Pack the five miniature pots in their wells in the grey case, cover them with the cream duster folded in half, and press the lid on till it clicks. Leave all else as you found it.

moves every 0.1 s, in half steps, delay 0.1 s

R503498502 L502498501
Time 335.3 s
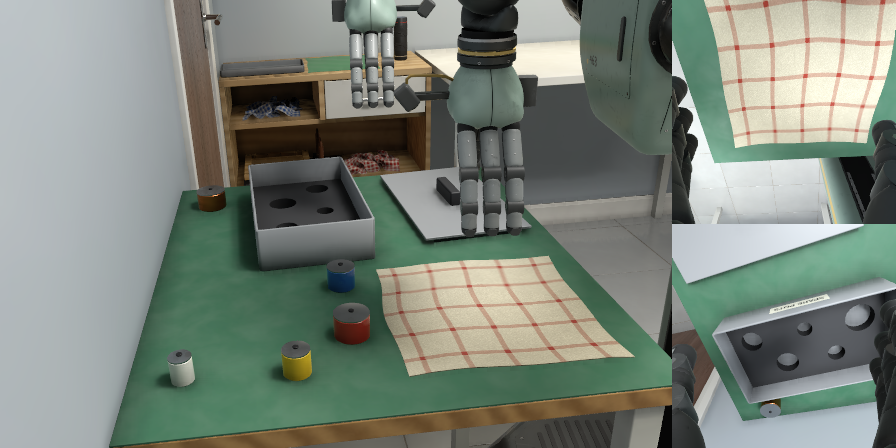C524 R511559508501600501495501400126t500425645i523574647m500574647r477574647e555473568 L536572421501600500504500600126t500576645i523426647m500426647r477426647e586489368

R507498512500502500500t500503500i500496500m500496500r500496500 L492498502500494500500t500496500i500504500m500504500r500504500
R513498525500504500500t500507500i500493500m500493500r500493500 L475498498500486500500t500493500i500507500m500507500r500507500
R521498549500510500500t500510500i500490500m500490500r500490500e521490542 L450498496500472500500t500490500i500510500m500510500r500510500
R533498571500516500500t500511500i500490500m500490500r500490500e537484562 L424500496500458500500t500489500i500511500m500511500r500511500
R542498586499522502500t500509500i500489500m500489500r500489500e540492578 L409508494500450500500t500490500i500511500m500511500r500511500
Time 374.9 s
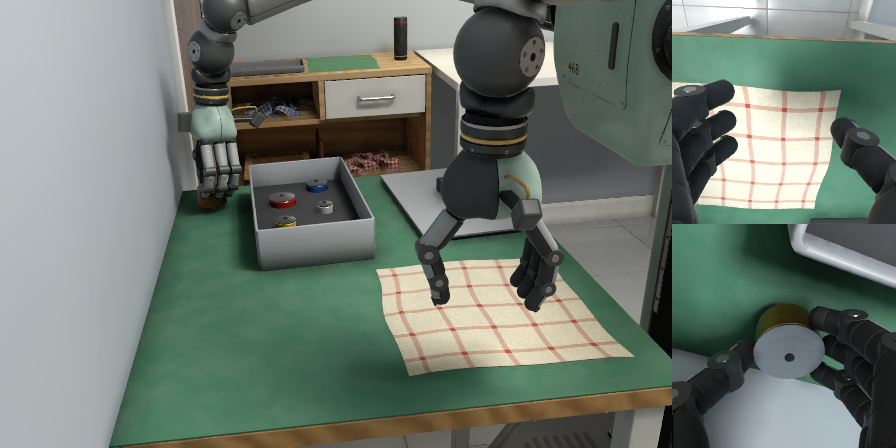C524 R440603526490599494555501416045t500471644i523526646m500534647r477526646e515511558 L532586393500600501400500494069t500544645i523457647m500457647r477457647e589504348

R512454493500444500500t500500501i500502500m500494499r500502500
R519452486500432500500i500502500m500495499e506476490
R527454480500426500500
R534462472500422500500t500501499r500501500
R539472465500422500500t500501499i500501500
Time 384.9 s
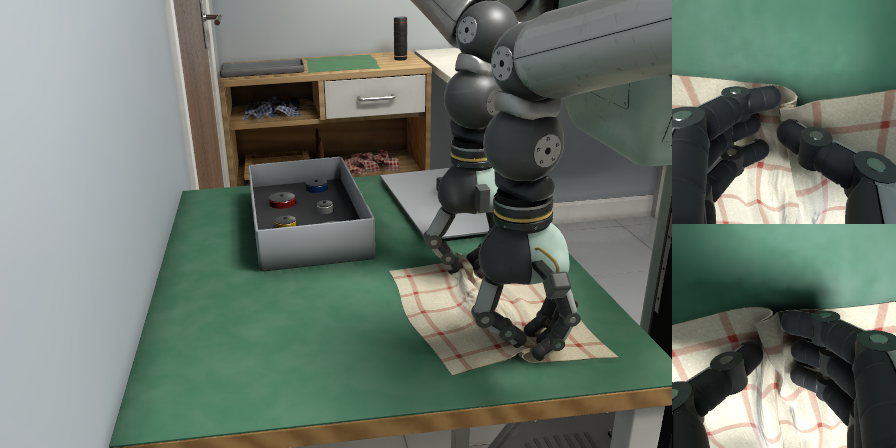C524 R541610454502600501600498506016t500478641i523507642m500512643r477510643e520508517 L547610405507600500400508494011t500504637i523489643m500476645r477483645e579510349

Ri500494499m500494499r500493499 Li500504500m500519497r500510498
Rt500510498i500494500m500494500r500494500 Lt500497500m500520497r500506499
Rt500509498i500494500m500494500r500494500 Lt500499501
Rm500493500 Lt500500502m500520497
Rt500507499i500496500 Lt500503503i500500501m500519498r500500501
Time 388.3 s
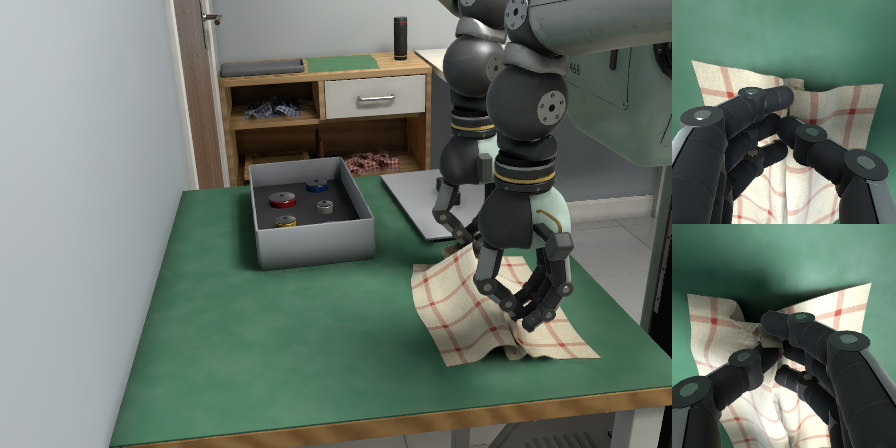C524 R542600454504600501600496506000t500488643i523494644m500505647r477498644e521502520 L546600405505600500400505494000t500504642i523497644m500491647r477497645e583507349

L501498503
Lt500496498
Rt500506498 Lt500502502i500497502m500505499r500497502
Lt500504502i500496502m500504499
R502500504
Rr500499500 Li500499501
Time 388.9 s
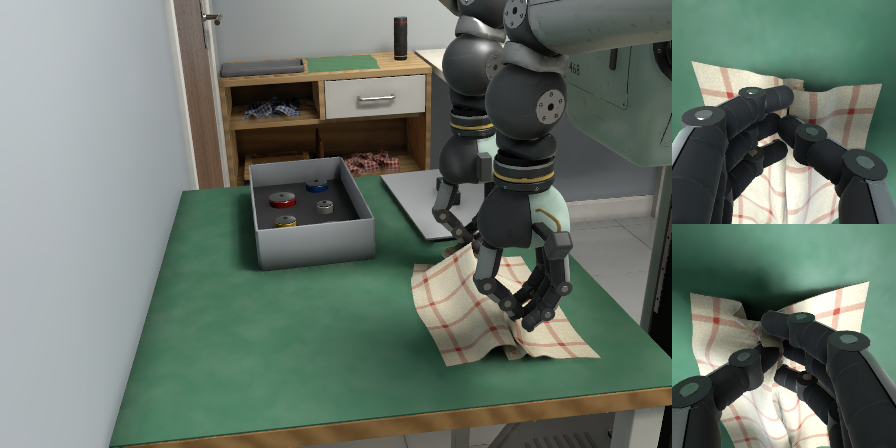C524 R542600454504600501600495506000t500488643i523494644m500505647r477497644e521502520 L545600405505600500400505494000t500504643i523497645m500491648r477497645e583507349

hold
Rm500492497
Rt500506498 Lt500499500m500504499
hold
Lt500502500i500497500m500500499r500497500
Rt500507497r500499499 L502502501t500510501i500489500m500492499r500489501
L502504501t500516501i500485500m500491499r500485500
L502506501t500516501i500485500m500486499r500484500
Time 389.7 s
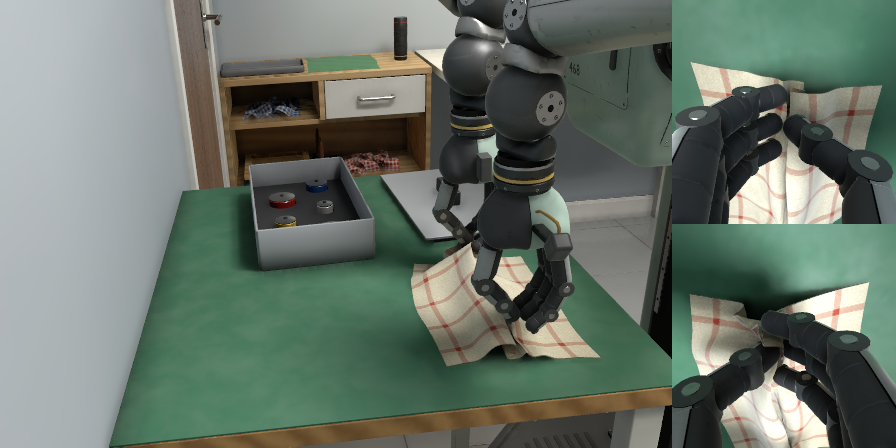C524 R542600454504600501600495506000t500488643i523494644m500505647r477497644e521502520 L545600405505600500400505494003t500511644i523490646m500490647r477490646e583507349

Rr500499500 L503508502m500489500
L503510502
L502510501
L501508503
L501504503
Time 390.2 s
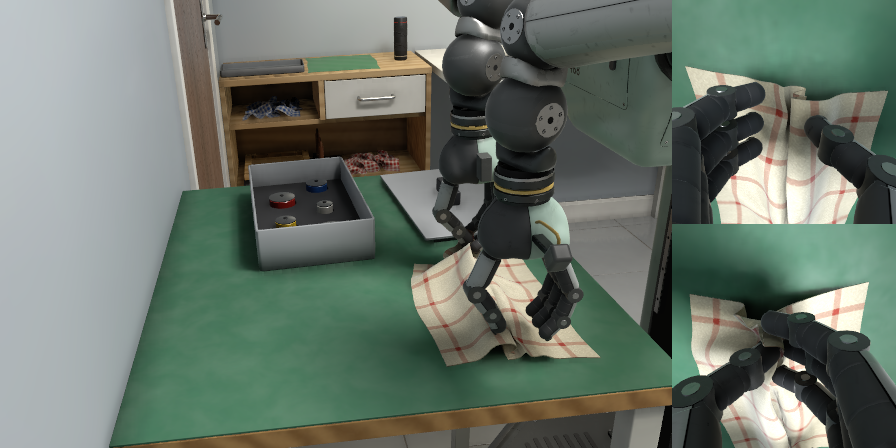C524 R542600454504600501600495506000t500488643i523494644m500505647r477496644e521502520 L546603405505600500400505494029t500524645i523478646m500477646r477477646e582508348

L502504501
L503514502
L503528502
L502530501
L502526501
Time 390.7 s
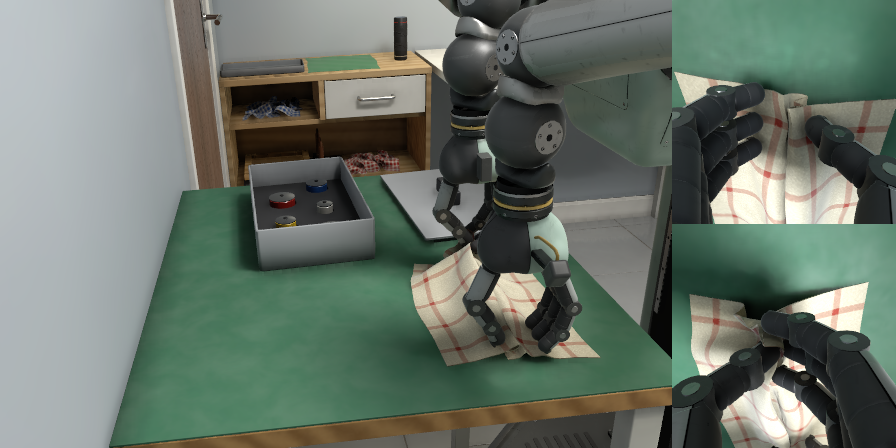C524 R542600454504600501600496506000t500488643i523494644m500505647r477496644e521502520 L546607405505600500400505494030t500525645i523478646m500477647r477477646e580510348

L502516501
Lt500501501m500501500
Lt500498501i500504500m500505500r500503500
Lr500504500
hold
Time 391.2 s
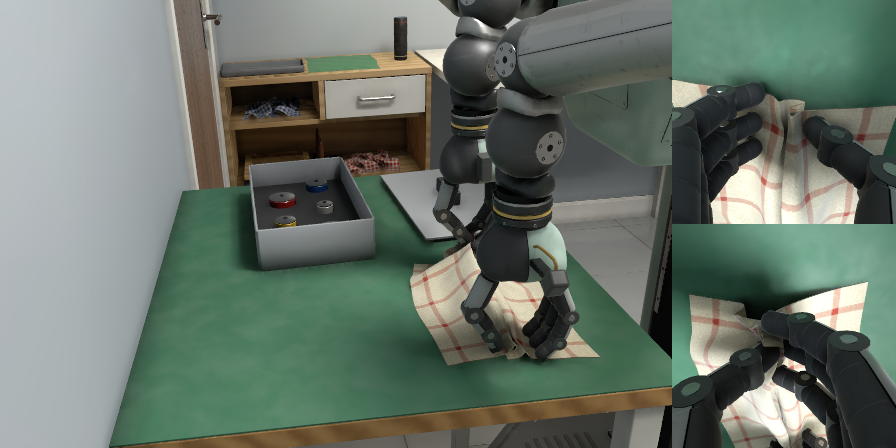C524 R542600454504600501600496506000t500488643i523494644m500505647r477496644e521502520 L545609405504600500400504494028t500523644i523478646m500477647r477477646e580511348

Lt500502501i500504501m500501500r500504501
Li500504501r500504501
Li500505500r500504500
Li500506500r500506500
L503510502i500506500r500506500
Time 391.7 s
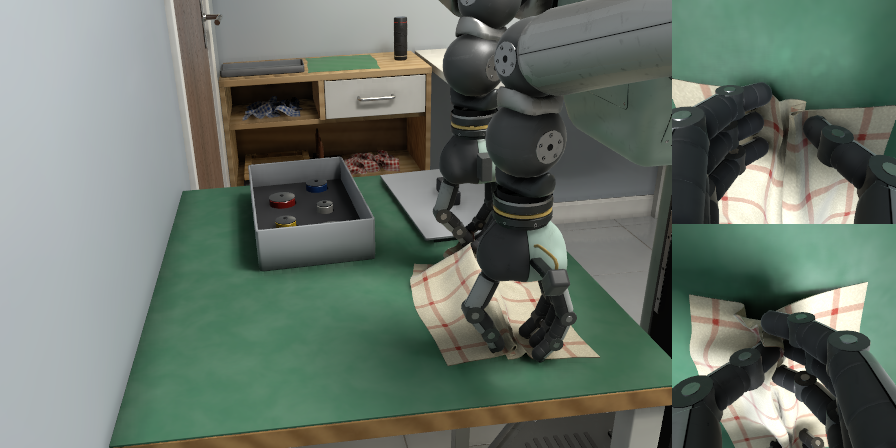C524 R542600454504600501600496506000t500488643i523494644m500505647r477496644e521502520 L545609405504600500400504494028t500523644i523482647m500478647r477482647e580511348

Li500502500r500506500
Li500501499r500506500
Lr500507499
Li500503499m500502499r500503499
Lt500495499i500505499m500504499r500505498
Lt500491497i500507498m500506498r500507497
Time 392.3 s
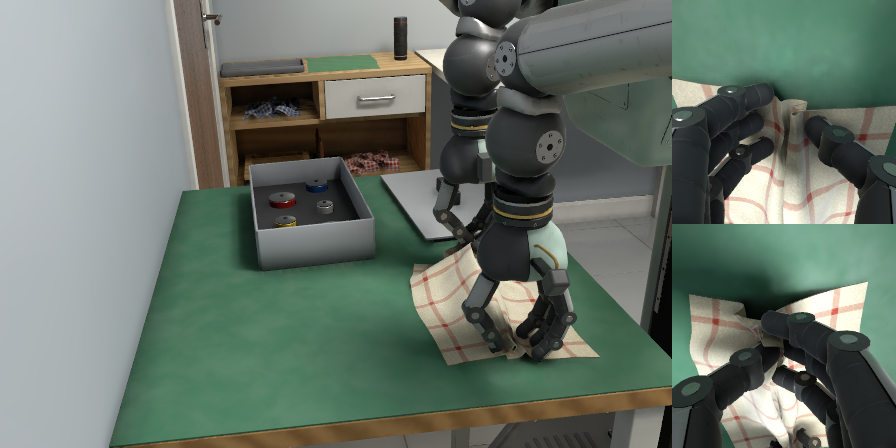C524 R542600454504600501600496506000t500488643i523494644m500505647r477496644e521502520 L546609405504600500400504494028t500524644i523484647m500478647r477486648e580511348

Lt500489497i500506498m500506499r500509497
Lm500504499r500508497
hold
Lt500492498i500502500m500502500r500504499
hold
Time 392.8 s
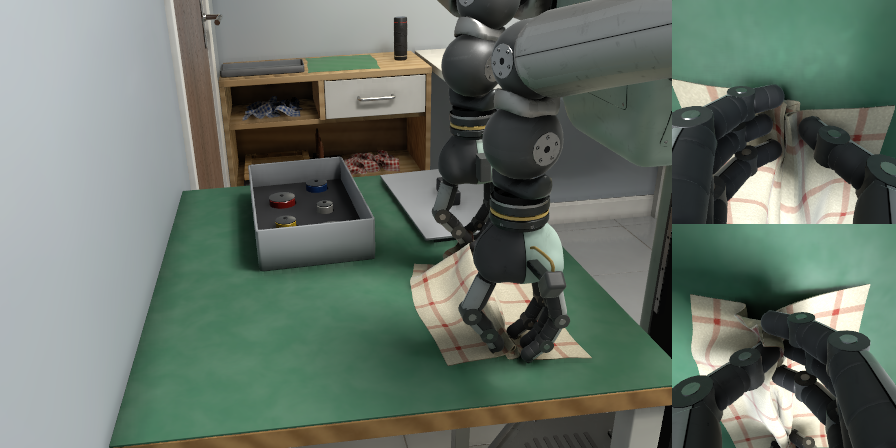C524 R541600454505600501600495506000t500488643i523494644m500505647r477496644e521502520 L544610405504600500400504494018t500520643i523491645m500484645r477492645e580511348

Li500502500
Lt500492499m500502500r500502500
L508504503i500502500
Lt500493499m500502500
Li500502500m500503500r500502500
